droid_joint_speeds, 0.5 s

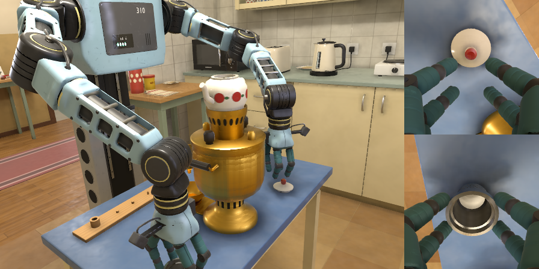R joints 71 33 -108 50 -84 58 18, 558 -304 52, 0 0 -100, -100 -1 0, 46, tips 19 -30 131, 19 31 131, -19 32 131, -19 -31 131. L joints 67 22 -95 61 -103 68 3, 537 143 68, 0 0 -100, 77 -64 0, 28, tips 19 22 131, 19 -23 131, -19 -22 131, -19 22 131. Torso joints 731. Base. Camera 910 -620 476, -62 72 -33, 77 64 -6

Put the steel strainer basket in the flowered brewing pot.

[0.12, 0.11, -0.01, 0.22, -0.04, 0.07, 0.10, 0.76, 0.000, 0.022, -0.004, 0.000, -0.031, -0.009, 0.000, -0.032, -0.008, 0.000, 0.031, -0.008, 0.00, 0.00, 0.00, 0.00, 0.00, 0.00, 0.00, 0.75, 0.000, 0.000, 0.000, 0.000, 0.000, 0.000, 0.000, 0.000, 0.000, 0.000, 0.000, 0.000, 0.000, 0.000, 0.000, 0.000]
